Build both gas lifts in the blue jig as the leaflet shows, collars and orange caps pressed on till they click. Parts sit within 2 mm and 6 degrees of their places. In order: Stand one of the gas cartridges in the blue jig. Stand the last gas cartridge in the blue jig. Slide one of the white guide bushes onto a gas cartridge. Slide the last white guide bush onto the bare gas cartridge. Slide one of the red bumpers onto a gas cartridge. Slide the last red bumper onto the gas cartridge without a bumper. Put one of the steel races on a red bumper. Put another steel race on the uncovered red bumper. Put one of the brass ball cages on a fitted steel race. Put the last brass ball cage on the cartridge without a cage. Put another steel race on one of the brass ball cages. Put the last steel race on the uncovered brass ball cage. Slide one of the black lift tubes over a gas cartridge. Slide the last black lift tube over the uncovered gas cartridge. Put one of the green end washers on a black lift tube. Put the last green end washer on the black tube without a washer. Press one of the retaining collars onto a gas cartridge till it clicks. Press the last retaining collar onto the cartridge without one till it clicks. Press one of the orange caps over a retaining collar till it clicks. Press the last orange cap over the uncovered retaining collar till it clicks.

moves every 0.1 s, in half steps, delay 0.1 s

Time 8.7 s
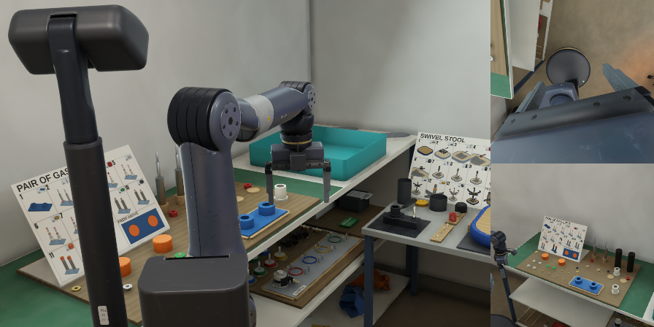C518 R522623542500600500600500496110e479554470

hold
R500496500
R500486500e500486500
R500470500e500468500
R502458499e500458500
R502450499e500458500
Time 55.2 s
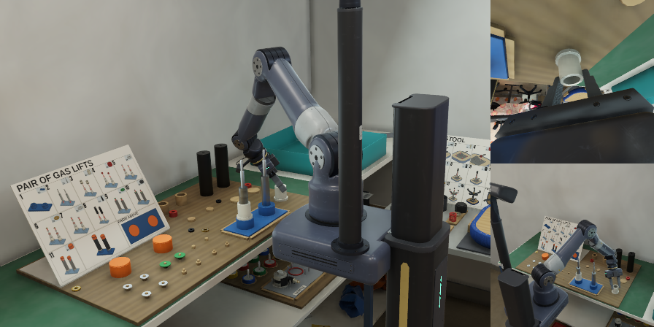C518 R524681719553585507487500599040e516564669

R499444493501504502500
R497410487501508502500
R496388480500510500500
R495376476499512498500
R493374474499514498500
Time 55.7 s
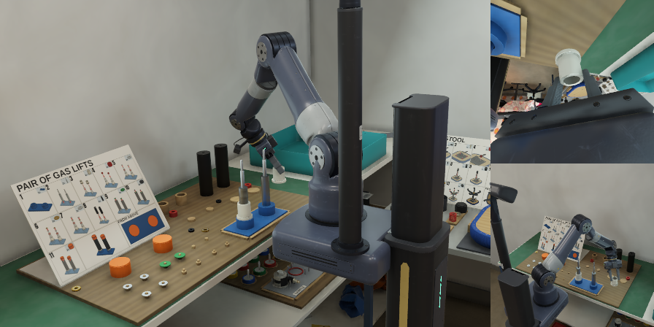C518 R522657715553585504494500600040e520549658

R492374473500516500500
R489374467500518500500
R487378461500524500500
R484388455499528498500
R482414449499532498500
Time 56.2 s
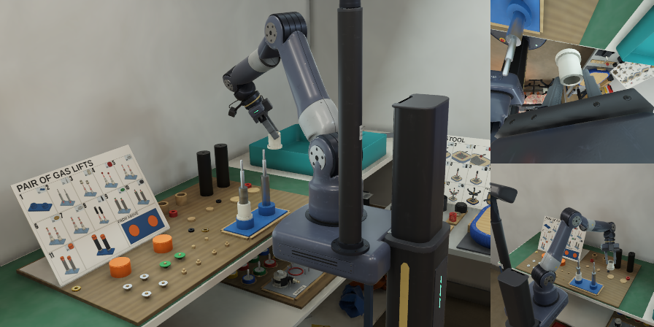C518 R519624706553585494513500599040e526537643

R480450443500536500500
R473480430500546500500
R470498420498552501500
R471510422498546501500
R476518436500538500500
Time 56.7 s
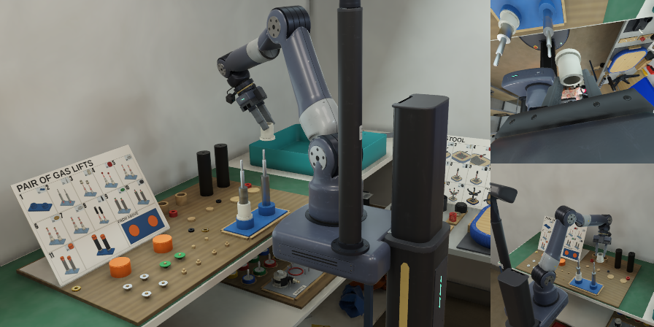C518 R512618687546585474550500586040e527534638

R483534459500524500500
R493552480498512501500
R499564493
R500566497
R500558500500500500500
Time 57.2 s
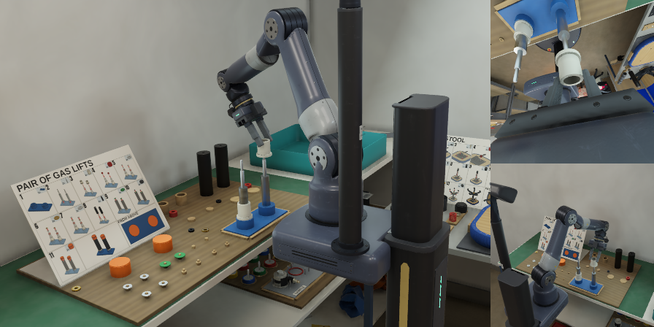C518 R509632681542585468560500580040e524536641

R500542500
R503522500
hold
R502500499
hold
R502502499
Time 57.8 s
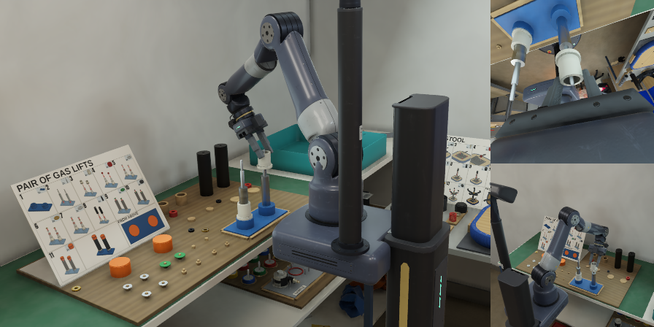C518 R509639681542585468560500580040e522538643

R501520502
R501536502
R500536500
R500524500500500500500
R500516500
